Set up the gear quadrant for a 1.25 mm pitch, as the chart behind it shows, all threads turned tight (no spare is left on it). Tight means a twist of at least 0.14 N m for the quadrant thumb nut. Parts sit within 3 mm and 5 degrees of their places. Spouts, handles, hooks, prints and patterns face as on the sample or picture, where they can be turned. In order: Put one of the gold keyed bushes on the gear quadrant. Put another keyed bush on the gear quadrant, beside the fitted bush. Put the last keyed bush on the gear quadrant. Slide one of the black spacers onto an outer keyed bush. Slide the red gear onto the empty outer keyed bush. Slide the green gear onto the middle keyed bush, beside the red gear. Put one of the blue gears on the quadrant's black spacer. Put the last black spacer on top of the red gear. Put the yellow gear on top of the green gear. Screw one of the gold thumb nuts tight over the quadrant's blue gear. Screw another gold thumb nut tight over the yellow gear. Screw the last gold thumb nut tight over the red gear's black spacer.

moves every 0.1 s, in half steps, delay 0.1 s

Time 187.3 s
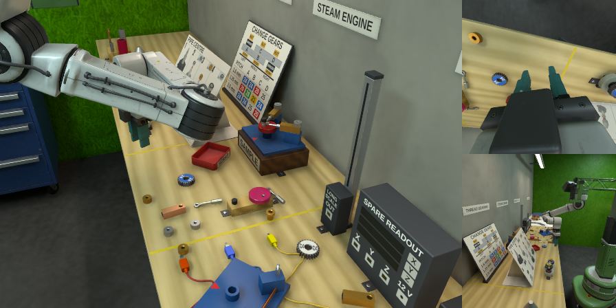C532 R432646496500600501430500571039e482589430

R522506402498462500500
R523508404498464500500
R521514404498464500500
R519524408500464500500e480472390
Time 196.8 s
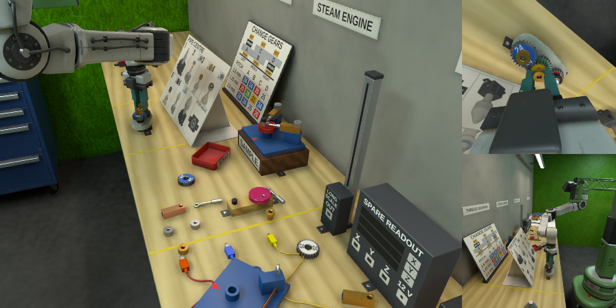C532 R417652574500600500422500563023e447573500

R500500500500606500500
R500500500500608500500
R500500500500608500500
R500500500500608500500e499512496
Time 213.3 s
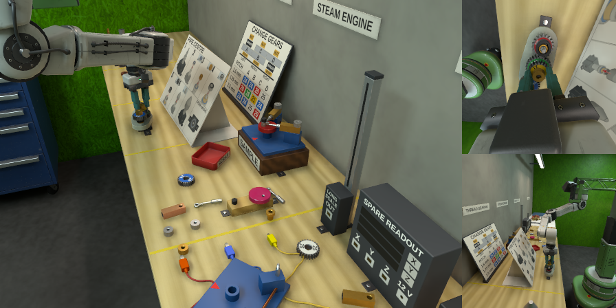C532 R417653574500600500576500565030e447575499

R500500500
hold
R500500500500492500500
R500500500500454500500
R500500500500412500500
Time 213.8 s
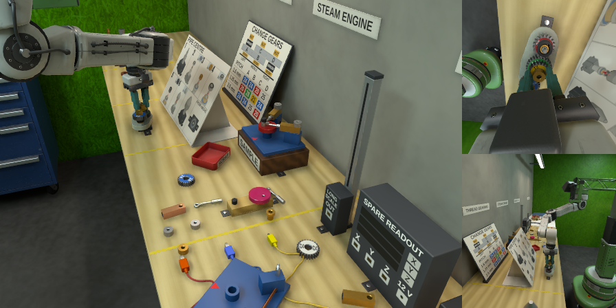C532 R417653573500600500572500570030e447575499

R500498500500390500500
R500498500500386500500
R498498500500386500500
R498500500500386500500
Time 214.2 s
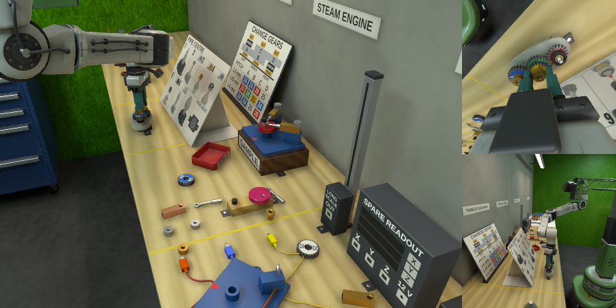C532 R417653574500600500502500600030e447574499

R500500498500386500500
R502500498500386500500
R500498500500384500500
R500498500500384502500
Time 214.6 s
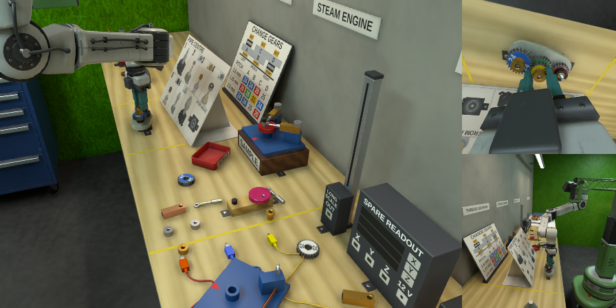C532 R417653573500600500420501560030e447573500

R500500500500386502500
R500500500500386500500
R500498500500386500500
R500498500500386500500
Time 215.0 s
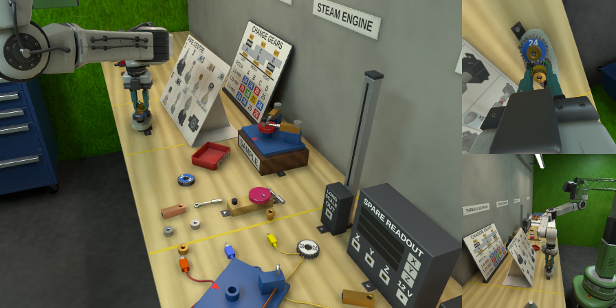C532 R416653574500600500400500491030e447573500

R500500500500386500500
R498500500500386500500
R500500498500386500500
R500500498500384500500
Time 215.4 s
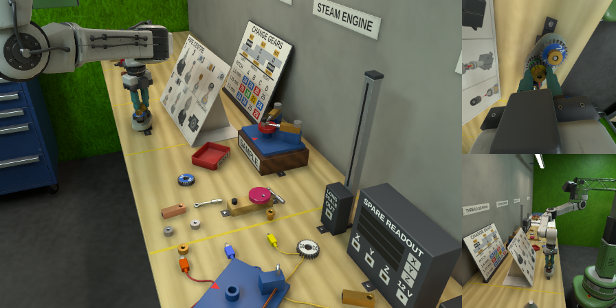C532 R417653574500600500440500420030e447572500

R500498500500384500500
R500498500500386500500
R500500500500386500500
R500500500500386500500
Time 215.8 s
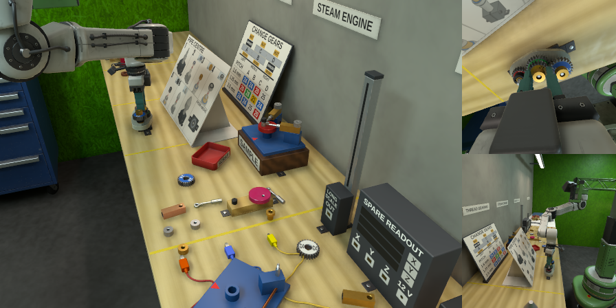C532 R417653573500600500530500404030e447571500

R500498500500386500500
R500498500500386500500
R500500500498386500500
R500500500498394500500
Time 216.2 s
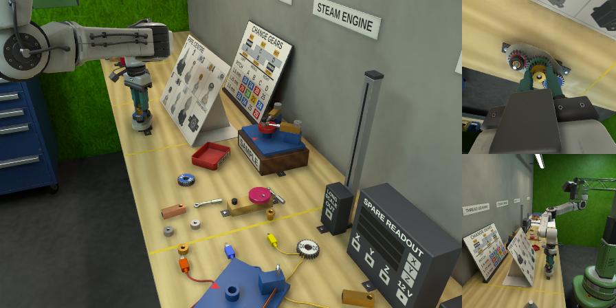C532 R417653574500600500586500449030e447571500

R500498500500432500500
R500498500500474500500
hold
R500500500500500500483
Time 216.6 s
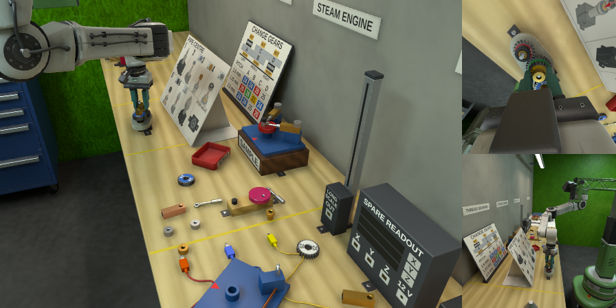C532 R417653574500600500599500487030e447570501

hold
hold
hold
hold
hold
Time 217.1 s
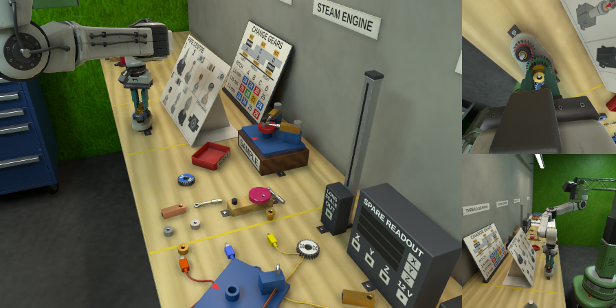C532 R417653574500600500599500487024e447570501

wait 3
R500500498500546500500
R500500498500592500500
R500500498500612500500e502506498
R500500498500616500500
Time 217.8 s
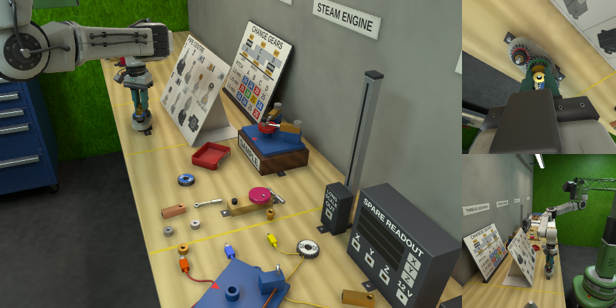C532 R417653574500600500590500456023e447570501

R500500498500616500500
R500500498500614500500
R500500498500614500500
R500500500500614500500
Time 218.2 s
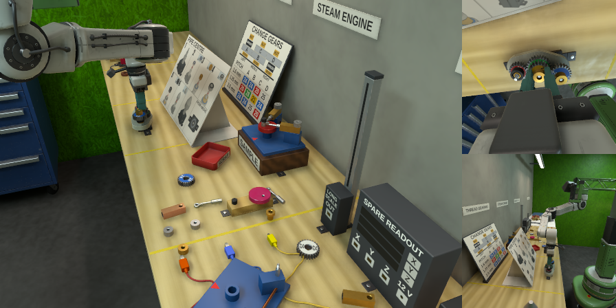C532 R417653574500600500517500402023e447571500

R500500500500614500500
R500500500500614500500
R500500500500616500500
R500500500500616500500e499510496
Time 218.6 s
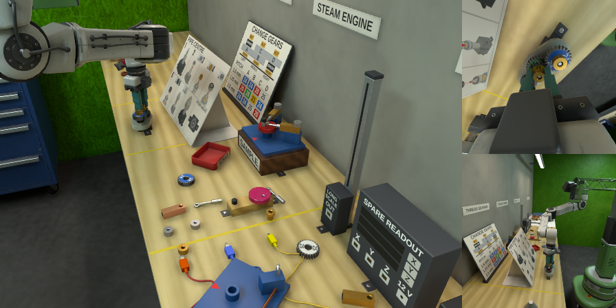C532 R417653574500600500447500415023e447572500

R500500500500614500500
R500500500500614500500
R500500500500614500500
R500500500500616500500
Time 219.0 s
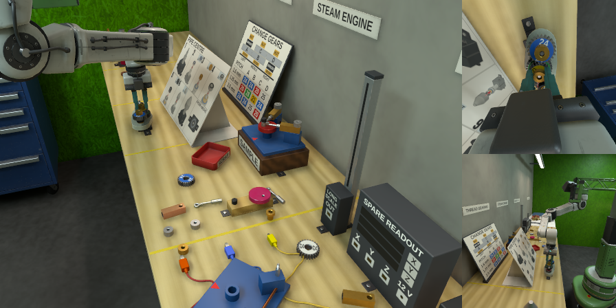C532 R417653574500600500400500493023e447573500

R500500500500616500500
R500500500500614500500
R500500500500614500500
R500500500500614500500
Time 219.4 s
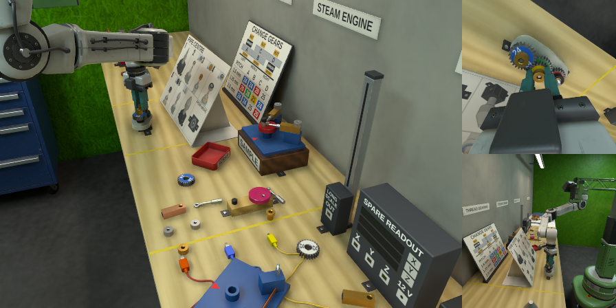C532 R416653574500600500428500569023e447574500

R500500500500614500500
R500500500500614500500
R500500500502616500500
R500500500502616500500
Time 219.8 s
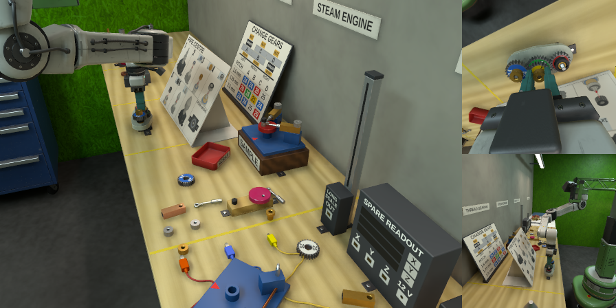C532 R416653574500600500493500600023e447574500

R500500500500614500500
R500500500500606500510
R500500500500568500507
R500500498500526500500
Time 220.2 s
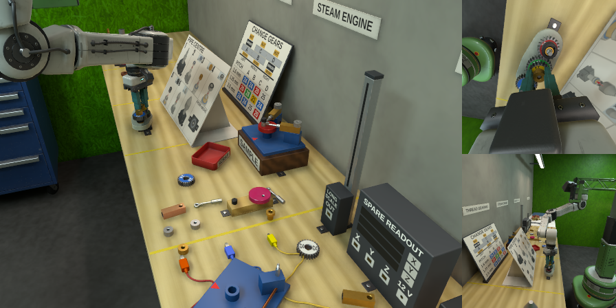C532 R416653574500600500573500569023e447575499

hold
hold
R500498500
hold
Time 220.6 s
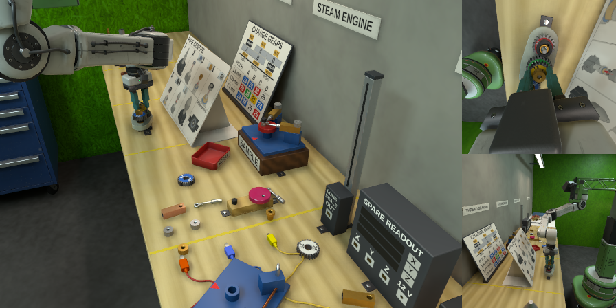C532 R417653573500600500576500565030e447575499

hold
hold
R500500500500454500500
R500500500500408500500
R500498500500388500500
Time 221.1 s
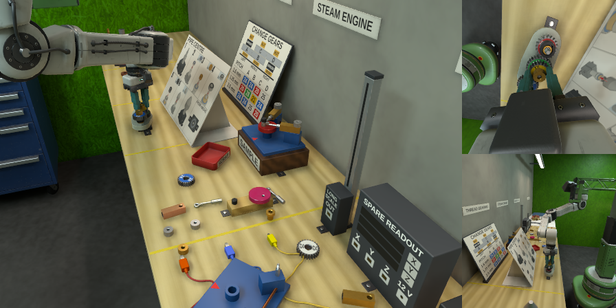C532 R417653573500600500551500586030e447575499

R500498500500386500500
R500500500500384500500
R500500500500384500500
R500500500500386500500
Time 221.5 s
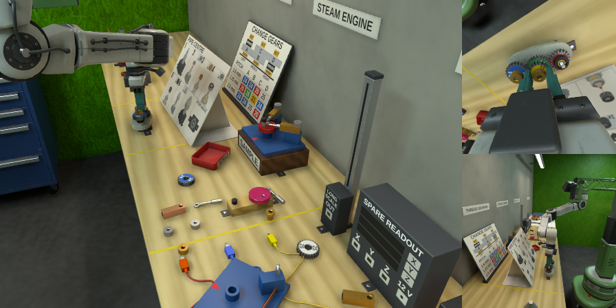C532 R417653574500600500470500595030e447574500

R498500500500386500500
R498500498500386500500
R500498498500386500500
R502498500500386502500
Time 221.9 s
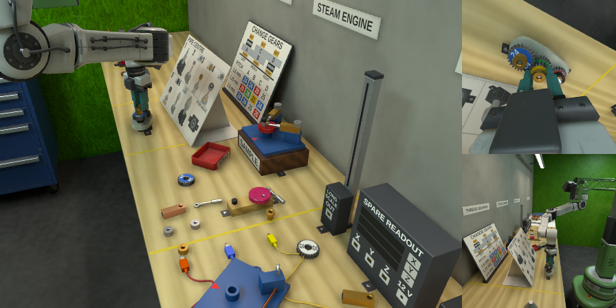C532 R416653573500600500414500551030e447573500

R500498500500386502500
R500500500500386500500
R500500500500386500500
R500500500500386500500
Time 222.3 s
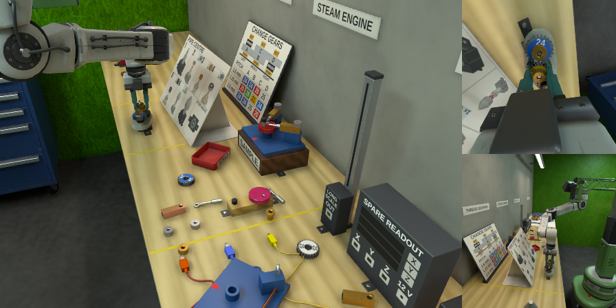C532 R417653574500600500408500461030e447572500

R500498500500384500500
R498498500500384500500
R500500500500386500500
R500500498500386500500
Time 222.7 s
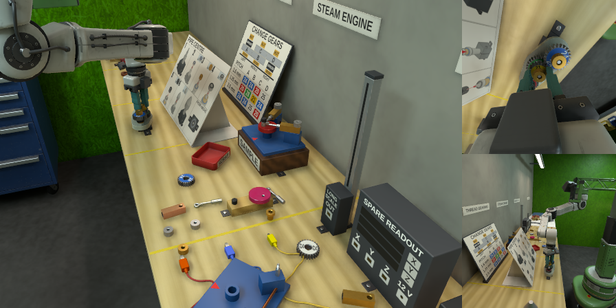C532 R417653574500600500458500409030e447571500

R500500500500386500500
R500498500500386500500
R500498500500386500500
R500500498500386500500
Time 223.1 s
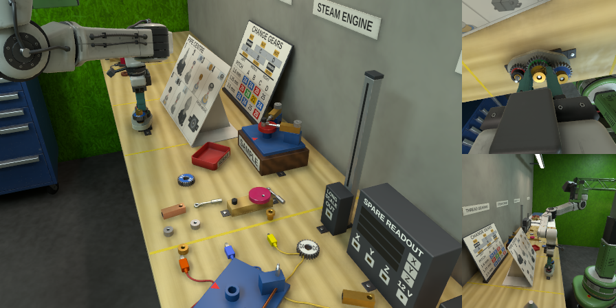C532 R417653574500600500549500413030e447571500

R500500500500386500500
R500498500500384500500
R500498500500392500500
R500500500500432500500
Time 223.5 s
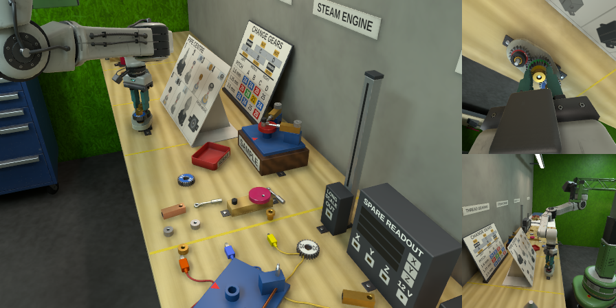C532 R417653574500600500595500467030e447570500

R500500500
R500498500500496500500
R500498500500500500486
hold
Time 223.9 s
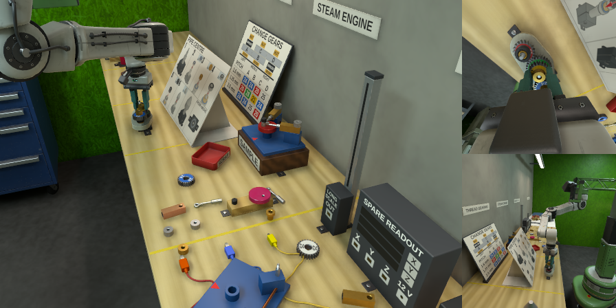C532 R417653574500600500599500487030e447570500

hold
hold
R500500498
hold
hold
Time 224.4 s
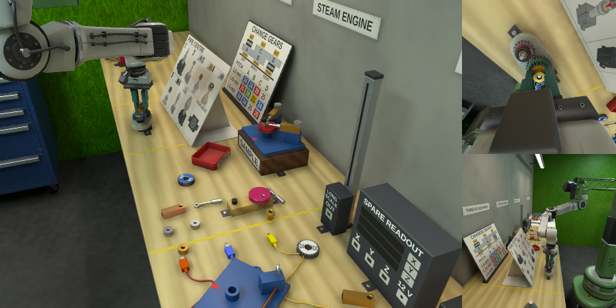C532 R417653574500600500599500487024e447570500

R500500498498500500490
hold
hold
R500500498500500500500
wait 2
R500500498500546500500
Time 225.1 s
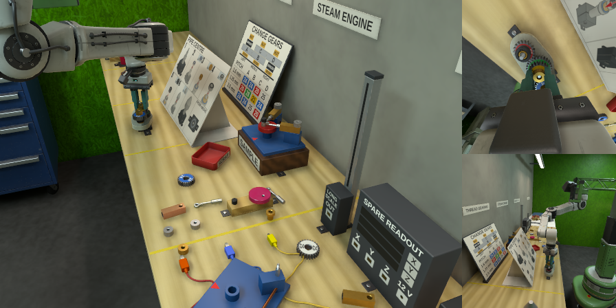C532 R417653574500600500599500487024e447570501

R500500498500590500500e500506500
R500500498500610500500
R500500498500614500500
R500500498500614500500
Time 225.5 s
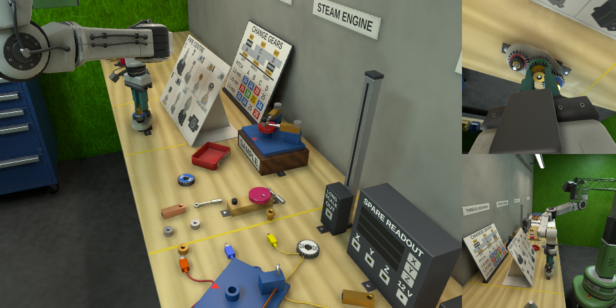C532 R417653574500600500573500432024e447571500

R500500498500612500500
R500500498500612500500
R500500498500614500500
R500500500500614500500
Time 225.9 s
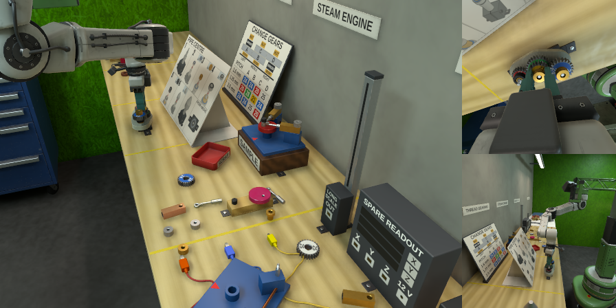C532 R417653574500600500500500400024e447571500

R500500500500614500500
R500500500500612500500e500510498
R500500500500612500500
R500500500500612500500
